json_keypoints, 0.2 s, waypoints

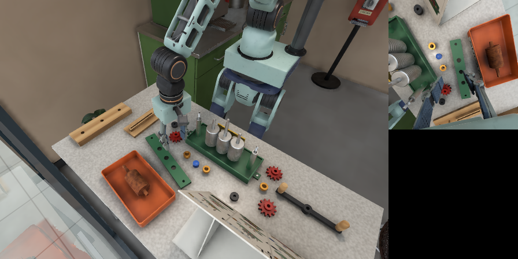R 532 -26 126, 0 0 -100, 97 -25 0, 61. Base. Camera 857 280 671, -55 -38 -75, -60 80 2
{"arm": {"points": [532.0, -26.0, 246.1, 492.9, -15.5, 126.2, 570.7, -35.8, 126.0]}, "base": [0.0, 0.0, 0.000]}

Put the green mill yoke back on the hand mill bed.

{"arm": {"points": [545.5, -45.8, 202.5, 507.8, -34.6, 82.2, 585.0, -57.5, 82.8]}}
